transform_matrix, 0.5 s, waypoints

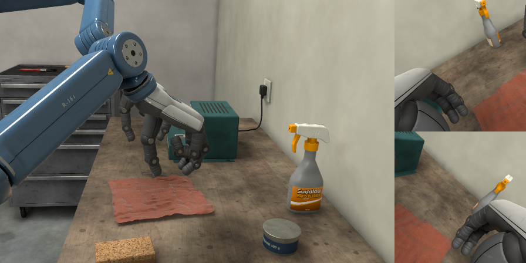R 733 -61 139, -4 6 -100, 92 39 -1, 44, tips 21 34 176, 34 99 178, 9 99 178, -14 57 94, -30 55 85. L 657 162 140, 2 -8 -100, -97 -24 -1, 56, tips 22 -24 177, 33 -102 178, 9 -101 178, -14 -57 94, -30 -56 84. Camera 762 -856 469, 3 95 -30, 100 -2 4
right matrix: -0.388 0.921 -0.039 0.733 0.919 0.390 0.065 -0.061 0.075 -0.011 -0.997 0.139; gripper: 0.044; thumb: 0.021 0.034 0.176; index: 0.034 0.099 0.178; middle: 0.009 0.099 0.178; ring: -0.014 0.057 0.094; little: -0.030 0.055 0.085
left matrix: 0.236 -0.971 0.024 0.657 -0.968 -0.237 -0.076 0.162 0.079 -0.005 -0.997 0.140; gripper: 0.056; thumb: 0.022 -0.024 0.177; index: 0.033 -0.102 0.178; middle: 0.009 -0.101 0.178; ring: -0.014 -0.057 0.094; little: -0.030 -0.056 0.084

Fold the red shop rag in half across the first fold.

right matrix: -0.391 0.920 -0.043 0.732 0.916 0.393 0.076 -0.040 0.087 -0.010 -0.996 0.092
left matrix: 0.258 -0.965 0.035 0.663 -0.962 -0.260 -0.085 0.141 0.092 -0.011 -0.996 0.093; gripper: 0.046; thumb: 0.022 -0.032 0.176; index: 0.033 -0.100 0.178; middle: 0.009 -0.099 0.179; ring: -0.015 -0.057 0.094; little: -0.030 -0.056 0.085
